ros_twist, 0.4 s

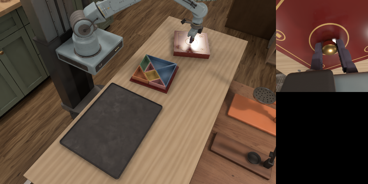R 580 426 55, 0 0 -100, 1 -100 0, 27. Base. Camera 815 -719 881, -30 55 -78, 87 50 1

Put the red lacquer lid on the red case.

twist: {linear: {x: -0.002, y: -0.002, z: 0.030}, angular: {x: 0.00, y: 0.00, z: 0.00}}
gripper: {position: 0.001}
cmd_vel: {linear: {x: 0.000, y: 0.000}, angular: {z: 0.000}}
